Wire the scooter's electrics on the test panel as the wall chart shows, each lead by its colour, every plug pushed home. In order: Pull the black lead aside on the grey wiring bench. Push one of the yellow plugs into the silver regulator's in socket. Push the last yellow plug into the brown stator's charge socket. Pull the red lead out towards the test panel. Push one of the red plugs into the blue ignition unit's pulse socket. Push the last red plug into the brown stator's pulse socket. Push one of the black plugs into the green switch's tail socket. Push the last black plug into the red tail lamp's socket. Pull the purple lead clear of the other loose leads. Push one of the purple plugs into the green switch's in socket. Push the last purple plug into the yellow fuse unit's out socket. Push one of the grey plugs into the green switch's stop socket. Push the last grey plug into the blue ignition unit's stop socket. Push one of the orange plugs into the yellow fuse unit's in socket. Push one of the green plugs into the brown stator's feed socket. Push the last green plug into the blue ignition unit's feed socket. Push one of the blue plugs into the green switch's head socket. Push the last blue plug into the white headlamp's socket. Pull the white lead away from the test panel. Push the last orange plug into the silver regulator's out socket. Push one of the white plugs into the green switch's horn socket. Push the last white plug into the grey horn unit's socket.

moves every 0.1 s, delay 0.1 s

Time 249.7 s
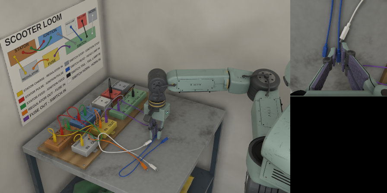C533 R509713510498600502414497551010e600655499

R482471523496520515500
R480474527495522516500
R480478528495522516500
R481482529496522516500
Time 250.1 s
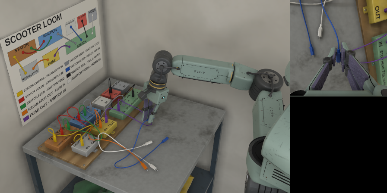C533 R501701521477597499435486574010e602655499

R481483530496522516500
R482485529496521516500
R483485529496522517500
R484485530497522517500
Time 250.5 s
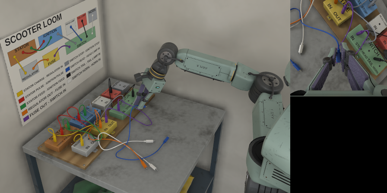C533 R493694533455589503467480592010e602658499

R485486529497521516500
R485487529496522516500
R485488530496522516500
R485490531496522516500
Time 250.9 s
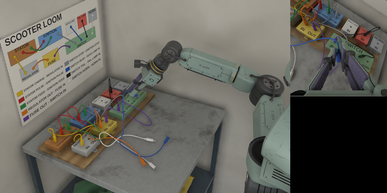C533 R486688546438577515504483598010e604662500

R484494531496522516500
R485502530497521516500
R486511529497521515500
R490524521498515511500
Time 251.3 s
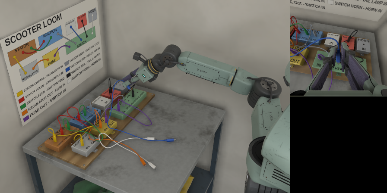C533 R479686560429563533538495592010e602664501

R493533511499508506500
R497531504
R499524500500501501500
R500513500
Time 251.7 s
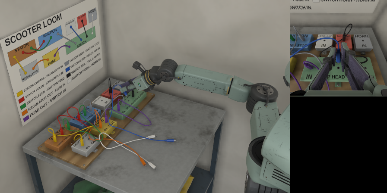C533 R477699565428558539548500588010e602671501

hold
hold
hold
hold
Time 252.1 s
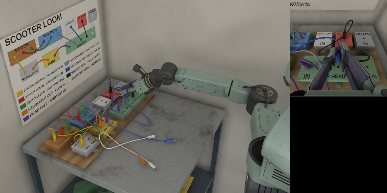C533 R477701565428557539548500588010e602672502

R501503499
R503506498
R503506498
R503506498
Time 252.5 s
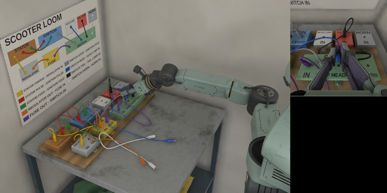C533 R477702564428557540548500588010e603673501

R503506498
R504507498
R505507497
R507506496
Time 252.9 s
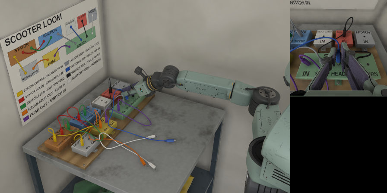C533 R478703564427555540548500588010e604674501

R508506495
R509506494
R509507494
R507506496
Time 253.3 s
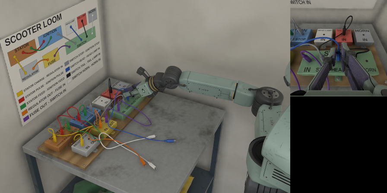C533 R481703562427556540548500588010e607674500

R503506498
R500507500
R499510500
R499513500
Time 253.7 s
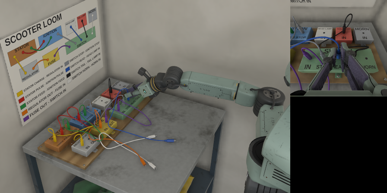C533 R482703562428556540548500588009e608674500

R500515500
R500516500
R499514500
R499515500
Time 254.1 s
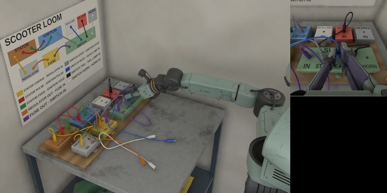C533 R482704562427555540548500588009e608675500

hold
hold
R499508500
R499502500498500497510
R499500500498500498508
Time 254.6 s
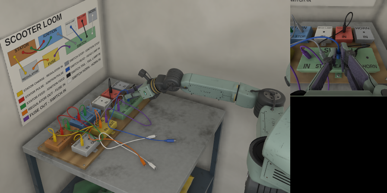C533 R482704562427555540548500588009e608675500

R499499500499500499500
hold
R500500500
hold
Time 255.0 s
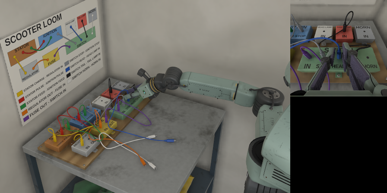C533 R481704562428557540548500588017e608674500

hold
R510489495500499499500
R520477489499498496500
R527469485498496491500
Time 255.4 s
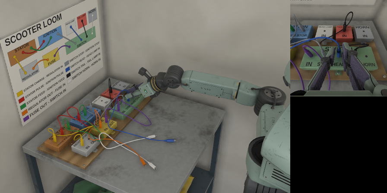C533 R484701560429559539548500588017e609673500

R526470482496494486500
R525479476495492484500
R523490470495492483500
R520500467495492483500
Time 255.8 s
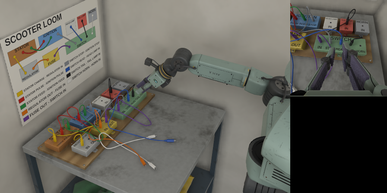C533 R496691551439574529539495592017e614661496

R517505466495492483500
R517507466495492483500
R516508467495492483500
R515509467495492483500
